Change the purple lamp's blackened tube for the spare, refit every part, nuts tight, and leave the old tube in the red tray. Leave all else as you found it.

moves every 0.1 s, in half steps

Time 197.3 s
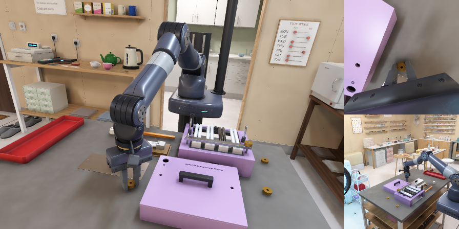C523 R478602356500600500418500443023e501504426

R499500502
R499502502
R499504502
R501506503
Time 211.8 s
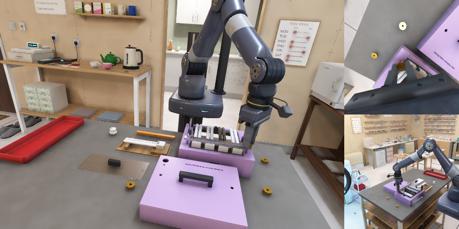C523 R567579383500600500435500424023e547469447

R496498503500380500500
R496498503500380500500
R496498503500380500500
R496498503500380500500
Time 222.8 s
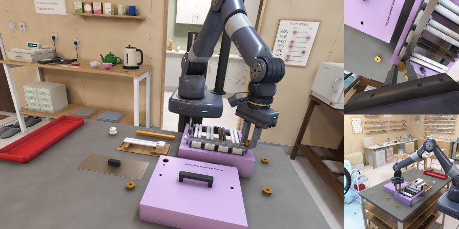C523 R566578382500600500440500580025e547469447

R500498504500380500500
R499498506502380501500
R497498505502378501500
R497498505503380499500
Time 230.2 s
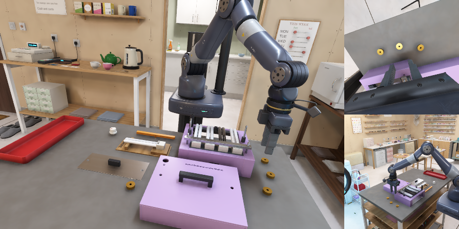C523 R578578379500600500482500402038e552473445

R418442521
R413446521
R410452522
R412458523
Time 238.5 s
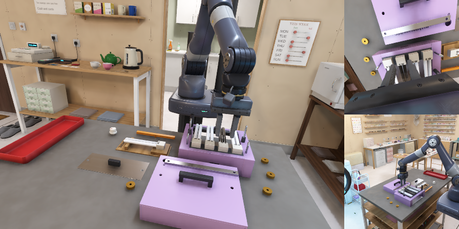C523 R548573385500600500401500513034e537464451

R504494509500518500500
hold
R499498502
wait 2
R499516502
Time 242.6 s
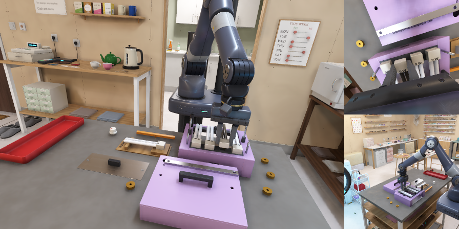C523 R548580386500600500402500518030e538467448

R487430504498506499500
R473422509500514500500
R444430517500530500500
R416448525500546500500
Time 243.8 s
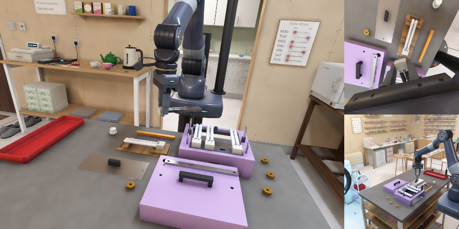C523 R494562401498600499467500595030e517455467

R393510533501558503500
R394510532501560503500
R394512532501560503500
R394514532501558503500
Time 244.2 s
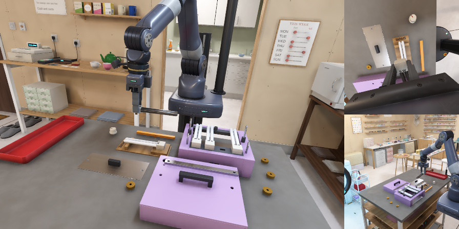C523 R471565408497600501512499599030e507457467

R394514532499558502500
R394516532501558503500
R394518532501560503500
R396518533501560503500
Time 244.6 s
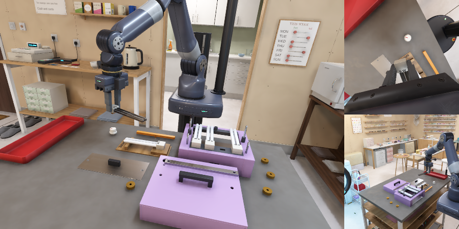C523 R448569414497600503554499584030e496462466

R396518533501558503500
R398520533501556503500
R396522533501558503500
R396522533501560503500
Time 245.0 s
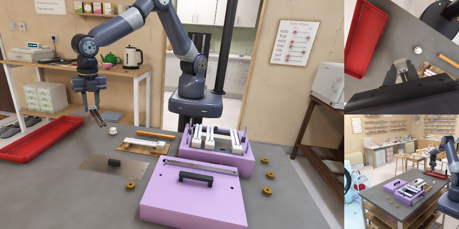C523 R428573420497600505581499558030e482470465

R400522530501558503500
R399524532501558503500
R401526531502556501500
R401528531502556501500
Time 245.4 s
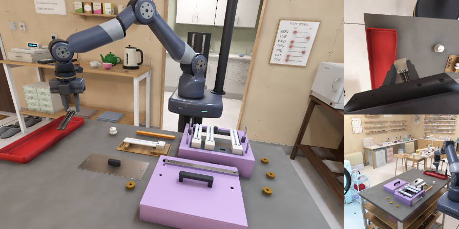C523 R403579427500600507599499513030e468483465

R412526527502550501500
R427522524501542503500
R449520517501530503500
R468514511502518501500
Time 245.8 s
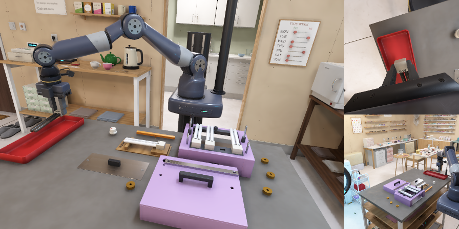C523 R389584431502600508599500485030e457497466

R486508506500510500500
hold
R503498499499500502500
hold
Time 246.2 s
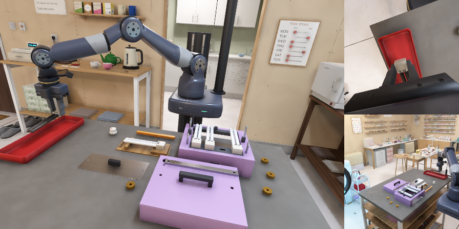C523 R387585431501600508598500482030e456500467

hold
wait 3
R504498500
hold
hold
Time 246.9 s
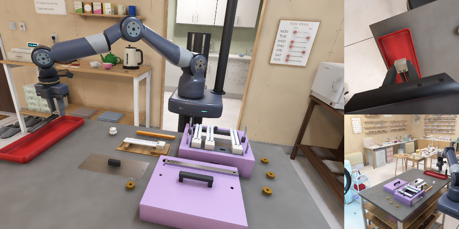C523 R388585431501600508598500482030e456499466

hold
R501514498
R499532497500498500500
R499548497
R498552499
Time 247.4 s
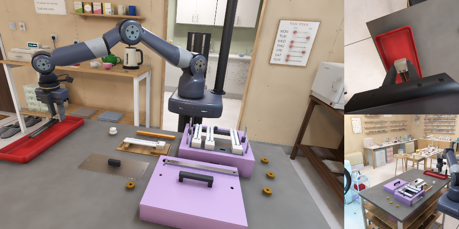C523 R387590431502600508598500483030e455503465

R500544500
R502530501
R502512501
hold
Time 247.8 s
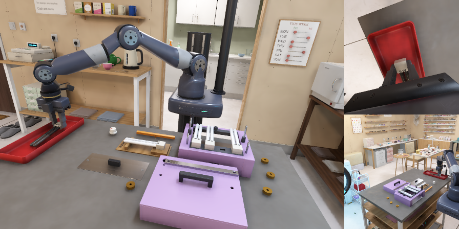C523 R387599430501600508598500483030e453507465

hold
R502500501
R502502501
R502504501
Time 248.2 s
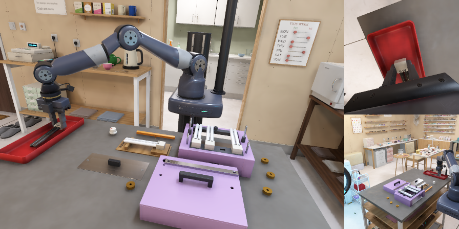C523 R387599430501600508598500483030e453508465

R502504501
R502504501
R503504504
R502498501
hold
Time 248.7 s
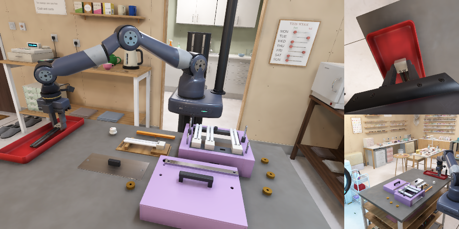C523 R387600430501600508598500483030e453508465

R502498501
hold
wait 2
R502498501500500500512
hold
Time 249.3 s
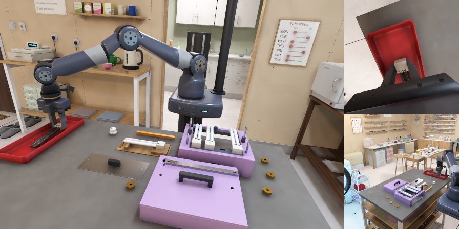C523 R387600430501600508598500483038e453508465

hold
hold
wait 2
R501478503
R504458502500498500500
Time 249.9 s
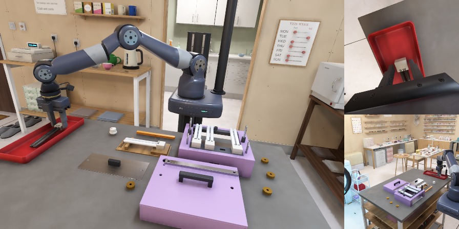C523 R387597430501600508599500483042e454507465

R511454501500490500500
R521462495500476500500
R541472489498450499500
R564478485498424499500
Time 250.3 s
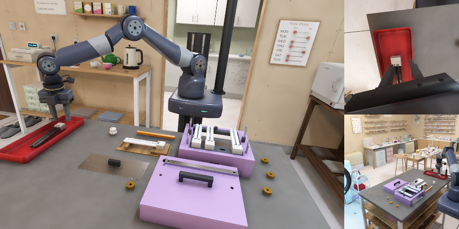C523 R393590429500600507600500510042e457498465

R578484483497406501500
R581488481498398499500
R584492480499396497500
R585492478499394497500
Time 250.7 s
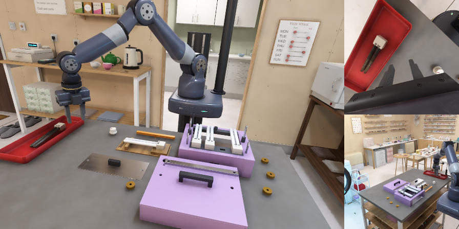C523 R411588425495600504566500576042e468484464

R584494480499396497500
R584494480499396497500
R584496480499396497500
R586496481499394497500
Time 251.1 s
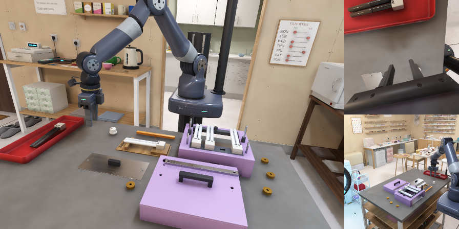C523 R429587420495600500494500600042e478474463

R586498481500394496500
R587498479502396496500
R584498480502396496500
R584498480501394498500
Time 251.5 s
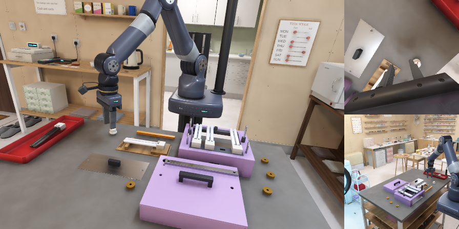C523 R447587416497600498425499566042e487469462

R583498482501396498500
R586498481501396498500
R585500483501398498500
R585500483501396498500
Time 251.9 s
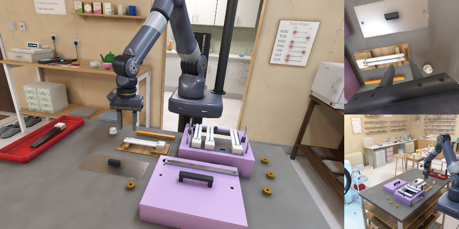C523 R466587412500600498400500495042e496466460

R583500482503396499500
R583498482503394499500
R583498482503396499500
R581498483500400500500
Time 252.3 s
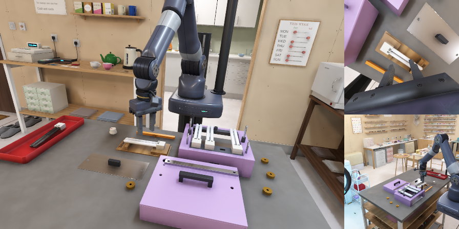C523 R484587407500600500433500426042e504464457

R571498484500410500500
R561498486500422500500
R545498491500444500500
R529496497500464500500
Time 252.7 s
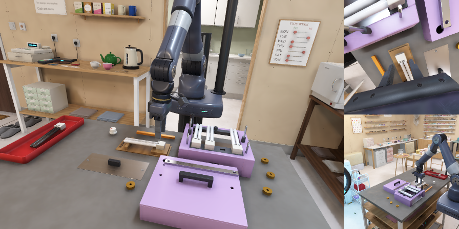C523 R496587405500600500478500402042e511463455

R512496499
R503498499500496500500
hold
hold
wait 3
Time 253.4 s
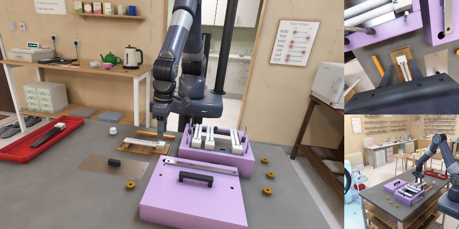C523 R497586404499600500483500402042e512463455

R498498504
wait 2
R499500502
hold
R499502502
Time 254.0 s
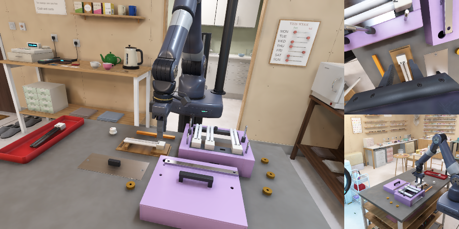C523 R496586405499600500482500402042e512463455

R499514502
R499530502
R499546502
R499552502
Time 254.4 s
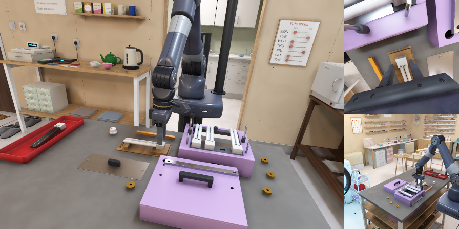C523 R496594405500600500482500402042e511466452

R499542502
R499528502498500499500
R499512502
hold
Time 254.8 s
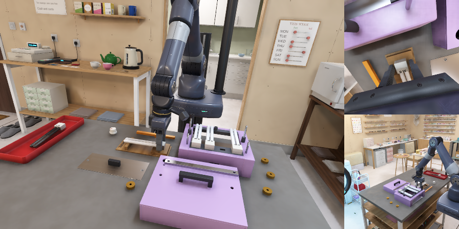C523 R496599405500600500482500402042e509470448

hold
R502498501500500500481
hold
hold
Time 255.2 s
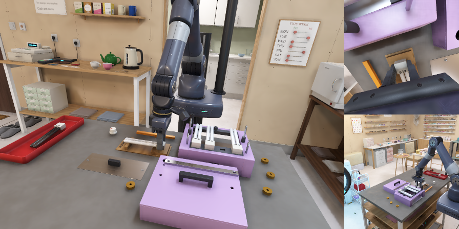C523 R496599405500600500482500402030e510470448

R499500502
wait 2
R499476502
R499450502
R505420498500506500500
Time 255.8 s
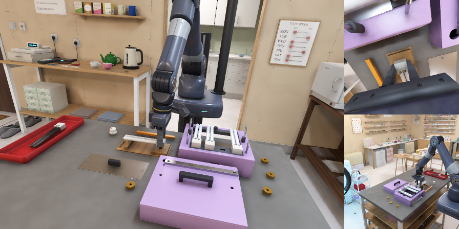C523 R496594405500600500482500402030e510467451

R515402497500514500500
R533398488500528500500
R552406482500544500500
R572422474500562500500
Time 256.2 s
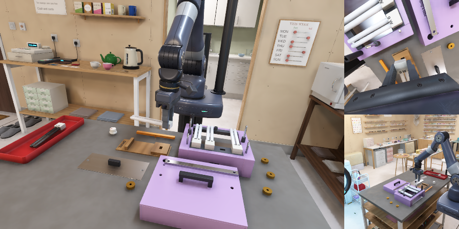C523 R503574402500600500463500407030e518458462

R585438469500574500500
R596456466501584498500
R599472465500588500500
R602488462500590500500
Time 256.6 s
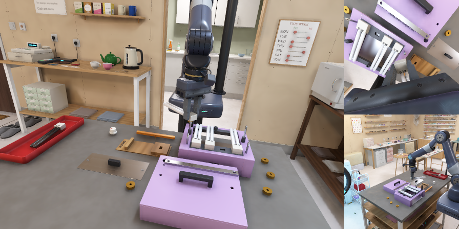C523 R523564395499600500417500445030e526456463

R604504463500592500500
R599524465498588499500
R587542470498578499500
R557560480498554499500
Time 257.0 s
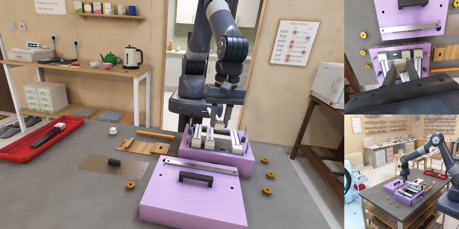C523 R544568387499600500400499504030e535461455

R530568490498528499500
R508558497499512497500
R499540502
R498520504500500500500
